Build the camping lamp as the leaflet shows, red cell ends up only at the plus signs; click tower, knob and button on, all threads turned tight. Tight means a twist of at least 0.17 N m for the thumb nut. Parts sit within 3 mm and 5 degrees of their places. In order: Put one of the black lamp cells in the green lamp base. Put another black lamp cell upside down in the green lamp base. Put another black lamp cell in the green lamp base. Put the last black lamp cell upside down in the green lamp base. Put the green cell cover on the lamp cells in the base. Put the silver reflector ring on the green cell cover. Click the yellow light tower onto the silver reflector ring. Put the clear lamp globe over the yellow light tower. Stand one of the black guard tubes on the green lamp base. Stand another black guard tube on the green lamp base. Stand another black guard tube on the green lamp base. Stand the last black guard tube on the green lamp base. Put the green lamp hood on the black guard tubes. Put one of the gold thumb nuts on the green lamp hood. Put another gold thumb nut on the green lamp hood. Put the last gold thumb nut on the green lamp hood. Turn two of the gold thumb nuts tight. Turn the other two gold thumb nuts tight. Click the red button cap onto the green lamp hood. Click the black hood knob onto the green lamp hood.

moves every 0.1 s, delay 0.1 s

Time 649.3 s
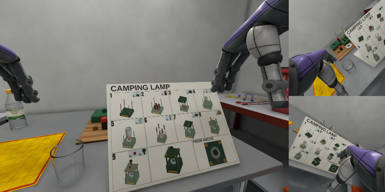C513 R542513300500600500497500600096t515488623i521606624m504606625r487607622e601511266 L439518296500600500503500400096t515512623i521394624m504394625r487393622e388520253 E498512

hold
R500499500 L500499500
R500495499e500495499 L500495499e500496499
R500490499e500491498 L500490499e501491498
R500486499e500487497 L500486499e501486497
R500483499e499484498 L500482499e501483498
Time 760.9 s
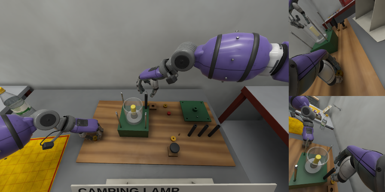C548 R505587336493600499414495551033t515523625i524571626m506570625r490540566e591530287 L441637305500600500406500467015t515473625i524441625m507444626r490457556e381560243 E500547

R531483483
R542501478501502500500
R547515475500502499500
R548518474500502499500e535507462
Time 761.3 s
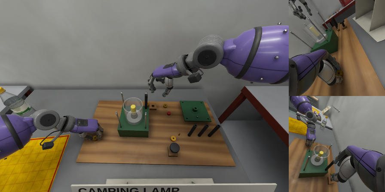C548 R523588326494600501416494554033t515523625i524571626m506570625r490540566e605530275 L441637305500600500406500466015t515473625i524441625m507444626r490457556e381560243 E500547

R547519474500502499500e534506458
R547519474501502500500e529509456
R547519474500502500500
R547518475500502499500
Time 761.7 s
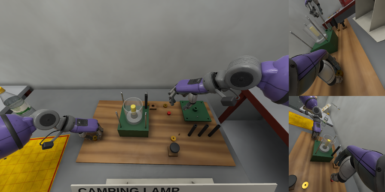C548 R540595317494600503417494556033t515523625i524571626m506570625r490540566e618534256 L441637306500600501406500467015t515473625i524441625m507444626r490457556e381560243 E500547

R544522476500502499500 L500501500499500500500
R538523479501502499500 L500500500
R524526487 Lt504480494m499508496
R510526494
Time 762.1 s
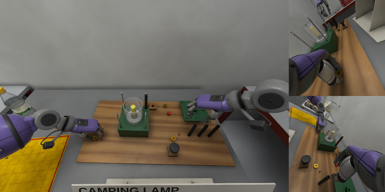C548 R556606308495600504419494558033t515523625i524571626m506570625r490540566e624537241 L441638305500600500406500466015t516473625i524441625m507444626r490457556e381561243 E500547

R502517499
hold
hold
R500500500
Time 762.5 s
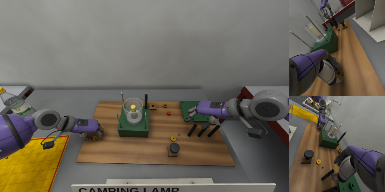C548 R556609308495600503419494558033t515523625i524571626m506570625r490540566e624538241 L441638305500600500406500467015t517473625i524441626m507445626r490457556e381561243 E500547

hold
hold
R500508500t500508500i500494500m500495500
R500516500t500513500i500488500m500489500 Lt501480494m499507497
R501520501i500488500m500488500
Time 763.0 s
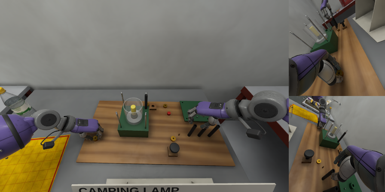C548 R556613308495600503419494558021t515529625i524565626m506566625r490540566e623538242 L441638305500600500406500466015t516473625i524441626m507445626r490457556e381561243 E500547

R501519501t500504499i500497499m500498499
R500512500t500502500i500497500m500499500
Rt500502499i500498500m500499500
Rt500503499i500496500m500497500r500500499
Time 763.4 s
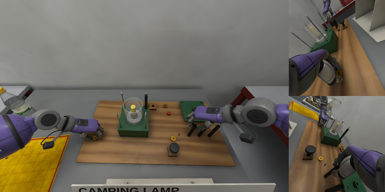C548 R556618308495600503419494558010t515535625i524559626m506560625r490540566e623540244 L441638305500600500406500467015t515473625i524441626m506444626r490457556e381561243 E500547

Rt500501500i500499500m500497500r500500501
Rt500503499i499498499m500500499r500500499
hold
Ri500498499r500501498
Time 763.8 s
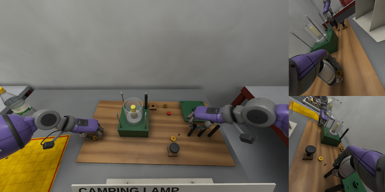C548 R556618308495600503419494558007t515536624i523557625m506559625r490540565e623540244 L441638305500600500406500466015t515473625i524441625m506444626r490457556e381561243 E500547

Rm500499500r500501498
R500499500
R500495500t501502500
R500483500
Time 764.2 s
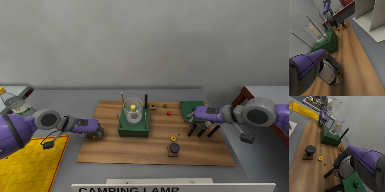C548 R556617308495600503419494558007t515536624i524557625m506559625r490541563e623540243 L441638305500600500406500467015t515473625i524441625m506444626r490457556e381561243 E500547

R498471501
R490461504500499500500
R478456508499498500500e498488512
R464460513499496500500
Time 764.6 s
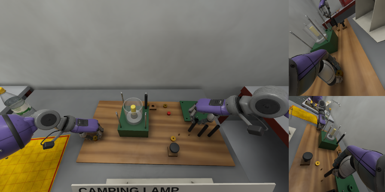C548 R552602310495600503418494557007t515536624i524557625m506559625r490541563e623536243 L441637305500600500406500466015t515473625i524441625m506444626r490457556e381561243 E500547

R453467518500495500500
R448472519500495500500
R448473519500496500500e473486549
R447472519500495500500e470482547
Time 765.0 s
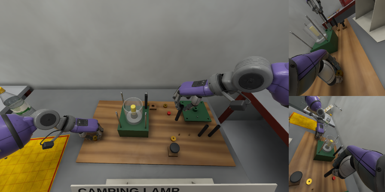C548 R532589317495600502414495551007t515536624i524557625m506559625r490541563e615531262 L441637305500600500406500466015t515473625i524441625m506444626r490457556e381560243 E500547

R447472519500495500500
R449473519500495501500
R449473519501495501500
R449473518501496500500e459485533
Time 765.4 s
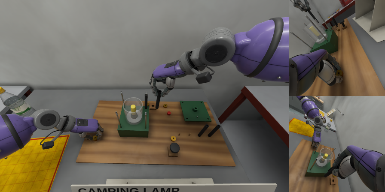C548 R510577325495600502411495545007t515536624i524557625m506559625r490541563e599525280 L441637305500600500406500467015t515473625i524441625m506444626r490457556e381560243 E500547

R448472518501496500500e456484530
R448472519501495500500e452487527
R449473519500495501500e451488523
R451476518500496501500
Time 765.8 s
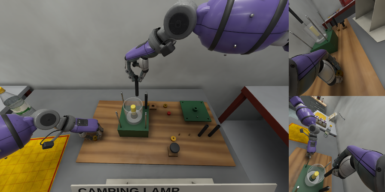C548 R485564334495600501408495538007t515536624i524557625m506559625r490541563e580519292 L441637305500600500406500467015t515473625i524441625m506444626r490457556e381560243 E500547

R455481516501496501500
R471500510501497500500
R486514505
R497515502
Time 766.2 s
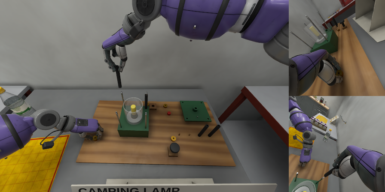C548 R475565338495600501406495535007t515536624i524557625m506559625r490541563e566519296 L441637305500600500406500467015t515473625i524441625m506444626r490457556e381560243 E500547

hold
hold
hold
hold
hold
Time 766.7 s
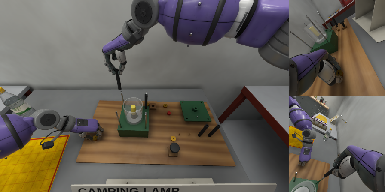C548 R475566338495600502406494535007t515536624i524557625m506559625r490541563e566520297 L441637305500600500406500466015t515473625i524441625m506444626r490457556e381560243 E500547

hold
R500505500501500498500
R500509499501500497500
hold
R500502500500500499500
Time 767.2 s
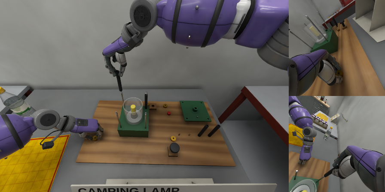C548 R475568338497600503406497535007t515536624i524557625m506559625r490541563e566520297 L441637305500600500406500467015t515473625i524441625m506444626r490457556e381560243 E500547

hold
hold
hold
R499502500
R499504500
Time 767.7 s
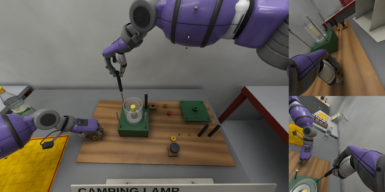C548 R475568338498600503406497535007t515536624i524557625m506559625r490541563e566520297 L441637305500600500406500467015t515473625i524441625m506444626r490457556e381560243 E500547

R500505500
R500504500
R500505500
R500506499500501500500
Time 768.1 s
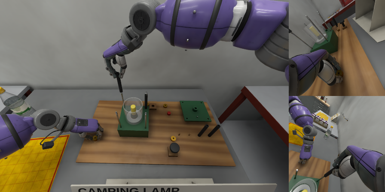C548 R475570338498600503406497535007t515536624i524557625m506559625r490541563e565521297 L441637305500600500406500467015t515473625i524441625m506444626r490457556e381560243 E500547

R500506499500508500500e502492498
R500505500500514500500
R500505500500518500500
R500505500500517500500
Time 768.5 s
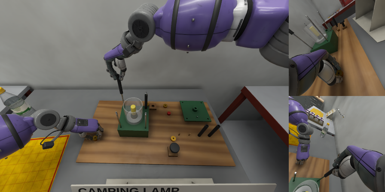C548 R475573338498600503415497553007t515536624i524557625m506559625r490541563e565518296 L441637305500600500406500466015t515473625i524441625m506444626r490457556e381560243 E500547

R500502500501511500500
hold
R500500500
hold
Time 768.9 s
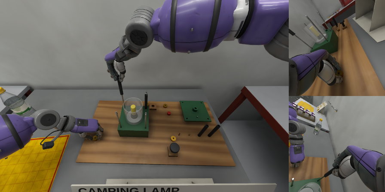C548 R475573338499600504419497558007t515536624i524557625m506559625r490541563e565516296 L441637305500600500406500467015t515473625i524441625m506444626r490457556e381560243 E500547

R500501500500499500500t500505499i499498500m500498500r500500499
R500503500500493500500t501508497i499496499m500497499r500500497
R500507500500487500500
R500514501500487500500t501506498r500500497e500514503
R500521501500491500500r500501498e501514502
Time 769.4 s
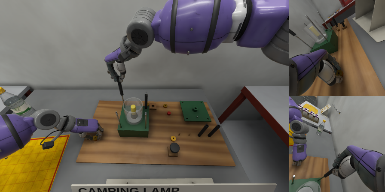C548 R475576338498600504412497547005t515537624i524557625m506559625r490541560e565520297 L441637305500600500406500466015t515473625i524441625m506444626r490457556e381560243 E500547

R500526500499494500500e498515503
R500526500500495500500t501507498r500501499
R500527500500495500500
R500527500500496500500r500500499
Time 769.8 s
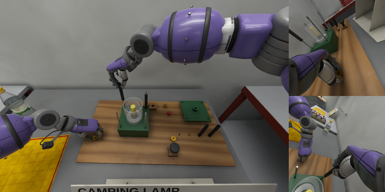C548 R475586338498600503408497540006t515537624i524557625m506559625r490542558e565526298 L441637305500600500406500466015t515473625i524441625m506444626r490457556e381560243 E500547

R500524500500496500500
R500522500500497500500
R500519500500498500500
R500515500
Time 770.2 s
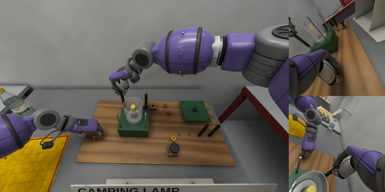C548 R475595338498600503407497535006t515537624i524557625m506558625r490542558e564533298 L441637305500600500406500466015t515473625i524441625m506444626r490457556e381560243 E500547

R500509500t500506498
R500503500
hold
hold
